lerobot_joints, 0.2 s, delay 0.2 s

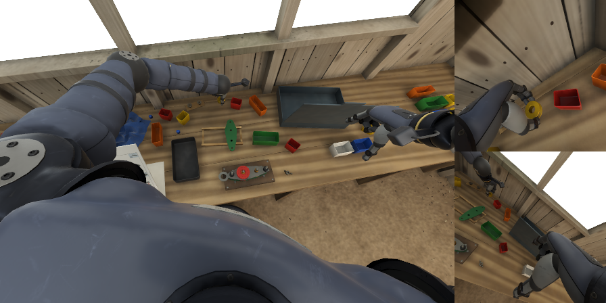R joints 34 69 -32 134 62 -72 30, 437 -240 1182, -1 0 -100, 91 42 -1, 71, tips 15 -12 123, 16 104 124, 6 44 75, -10 40 66, -21 39 60. L joints 69 28 -109 66 38 -55 101, 649 245 921, 0 0 -100, -85 -53 0, 33, tips 15 -22 124, 23 -71 126, 6 -70 126, -9 -40 59, -21 -39 53. Torso joints 900. Base. Head 20 66. Camera 107 20 1587, 38 14 -91, 33 -94 0
{"right_j1.pos": 34.4, "right_j2.pos": 69.0, "right_j3.pos": -32.3, "right_j4.pos": 133.6, "right_j5.pos": 62.1, "right_j6.pos": -72.5, "right_j7.pos": 29.6, "right_grip.pos": 73, "right_thumb_x.pos": 15.3, "right_thumb_y.pos": -11.8, "right_thumb_z.pos": 122.8, "right_index_x.pos": 15.7, "right_index_y.pos": 103.9, "right_index_z.pos": 124.4, "right_middle_x.pos": 6.0, "right_middle_y.pos": 43.6, "right_middle_z.pos": 74.6, "right_ring_x.pos": -9.8, "right_ring_y.pos": 40.2, "right_ring_z.pos": 66.0, "right_little_x.pos": -21.3, "right_little_y.pos": 39.4, "right_little_z.pos": 59.8, "left_j1.pos": 69.4, "left_j2.pos": 28.0, "left_j3.pos": -109.0, "left_j4.pos": 65.8, "left_j5.pos": 38.4, "left_j6.pos": -55.1, "left_j7.pos": 100.8, "left_grip.pos": 34, "left_thumb_x.pos": 14.8, "left_thumb_y.pos": -22.2, "left_thumb_z.pos": 124.5, "left_index_x.pos": 23.4, "left_index_y.pos": -70.5, "left_index_z.pos": 125.5, "left_middle_x.pos": 6.4, "left_middle_y.pos": -70.0, "left_middle_z.pos": 125.6, "left_ring_x.pos": -9.5, "left_ring_y.pos": -39.6, "left_ring_z.pos": 58.8, "left_little_x.pos": -20.9, "left_little_y.pos": -39.1, "left_little_z.pos": 53.2, "t1.pos": 899.6, "forward.pos": 0.0, "left.pos": 0.0, "turn_left.pos": 0.0, "pan.pos": 19.5, "tilt.pos": 65.9}

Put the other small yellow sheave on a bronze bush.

{"right_j1.pos": 34.2, "right_j2.pos": 69.0, "right_j3.pos": -32.4, "right_j4.pos": 133.7, "right_j5.pos": 61.9, "right_j6.pos": -72.3, "right_j7.pos": 29.6, "right_grip.pos": 73, "right_thumb_x.pos": 14.7, "right_thumb_y.pos": -11.8, "right_thumb_z.pos": 123.5, "right_index_x.pos": 15.6, "right_index_y.pos": 105.6, "right_index_z.pos": 123.6, "right_middle_x.pos": 6.0, "right_middle_y.pos": 43.6, "right_middle_z.pos": 74.5, "right_ring_x.pos": -9.9, "right_ring_y.pos": 40.4, "right_ring_z.pos": 65.8, "right_little_x.pos": -21.1, "right_little_y.pos": 39.4, "right_little_z.pos": 59.9, "left_j1.pos": 70.8, "left_j2.pos": 26.5, "left_j3.pos": -107.8, "left_j4.pos": 82.3, "left_j5.pos": 37.6, "left_j6.pos": -75.0, "left_j7.pos": 116.5, "left_grip.pos": 19, "left_thumb_x.pos": 15.3, "left_thumb_y.pos": -36.1, "left_thumb_z.pos": 121.4, "left_index_x.pos": 22.6, "left_index_y.pos": -64.3, "left_index_z.pos": 124.3, "left_middle_x.pos": 6.3, "left_middle_y.pos": -62.7, "left_middle_z.pos": 123.5, "left_ring_x.pos": -10.4, "left_ring_y.pos": -41.3, "left_ring_z.pos": 56.9, "left_little_x.pos": -20.6, "left_little_y.pos": -40.0, "left_little_z.pos": 52.0, "t1.pos": 900.8, "forward.pos": 0.0, "left.pos": 0.0, "turn_left.pos": 0.0, "pan.pos": 19.5, "tilt.pos": 65.9}
